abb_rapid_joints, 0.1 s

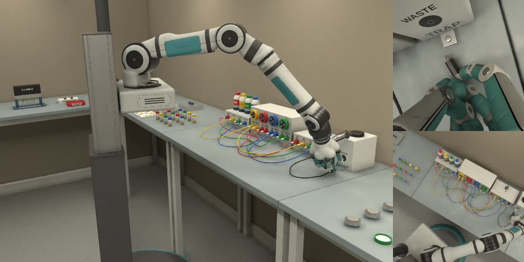R joints 31 73 66 46 35 83, 723 -271 25, 42 23 -88, -77 -43 -48, 16, tips 0 29 95, 16 -5 147, -1 -6 133, 7 -11 113, -16 -5 147. Torso joints 767. Base. Camera -125 -1477 578, 25 93 -27, 96 -27 -3
MoveAbsJ [30.7,72.5,65.9,46.1,35.3,83.1], vmax, fine, tool0;
g_MoveTo 16.4;
Set_thumb [0.0,29.3,94.6];
Set_index [15.6,-4.9,146.7];
Set_middle [-1.5,-6.4,133.2];
Set_ring [6.6,-10.8,113.5];
Set_little [-15.7,-5.1,146.7];
Set_torso [767.0];
Set_base [0.0,0.0,0.0];

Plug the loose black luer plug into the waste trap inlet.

MoveAbsJ [32.7,73.5,67.4,59.3,36.5,69.6], vmax, fine, tool0;
g_MoveTo 17.9;
Set_thumb [0.0,27.3,97.6];
Set_index [16.4,-5.2,147.2];
Set_middle [-2.2,-7.0,132.4];
Set_ring [8.9,-12.9,108.5];
Set_little [-15.8,-5.2,146.6];
Set_base [0.2,0.0,0.0];
